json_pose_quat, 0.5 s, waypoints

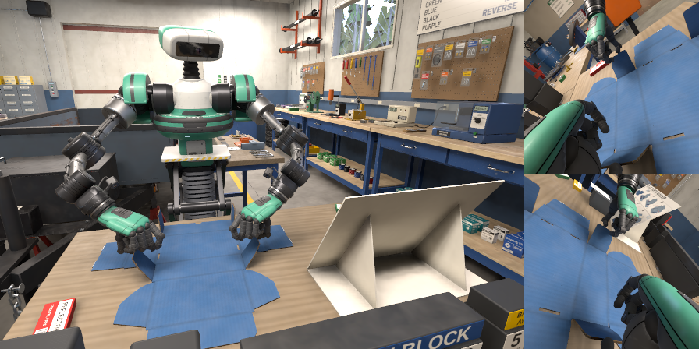R 585 -143 860, 4 14 -99, 31 94 15, 26, tips 15 17 107, 17 73 107, 6 44 72, -10 40 64, -21 39 58. L 586 123 860, 5 -15 -99, -30 94 -16, 26, tips 15 -17 107, 17 -73 107, 6 -43 72, -10 -40 64, -21 -39 58. Base. Camera 1259 -1 1252, -93 22 -29, 23 97 0
{"right": {"position": [0.585, -0.143, 0.860], "rotation": [0.010, 0.160, 0.984, 0.073], "gripper": 0.026, "thumb": [0.015, 0.017, 0.107], "index": [0.017, 0.073, 0.107], "middle": [0.006, 0.044, 0.072], "ring": [-0.010, 0.040, 0.064], "little": [-0.021, 0.039, 0.058]}, "left": {"position": [0.586, 0.123, 0.860], "rotation": [0.012, -0.155, 0.985, -0.078], "gripper": 0.026, "thumb": [0.015, -0.017, 0.107], "index": [0.017, -0.073, 0.107], "middle": [0.006, -0.043, 0.072], "ring": [-0.010, -0.040, 0.064], "little": [-0.021, -0.039, 0.058]}, "base": [0.000, 0.000, 0.000]}

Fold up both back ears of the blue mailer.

{"right": {"position": [0.582, -0.112, 0.865], "rotation": [0.010, 0.156, 0.985, 0.074], "gripper": 0.014, "thumb": [0.017, 0.027, 0.105], "index": [0.018, 0.066, 0.106], "middle": [0.006, 0.044, 0.069], "ring": [-0.010, 0.041, 0.061], "little": [-0.021, 0.040, 0.056]}, "left": {"position": [0.584, 0.093, 0.865], "rotation": [0.013, -0.157, 0.985, -0.075], "gripper": 0.013, "thumb": [0.017, -0.027, 0.105], "index": [0.018, -0.066, 0.106], "middle": [0.006, -0.043, 0.068], "ring": [-0.011, -0.041, 0.061], "little": [-0.022, -0.040, 0.055]}}
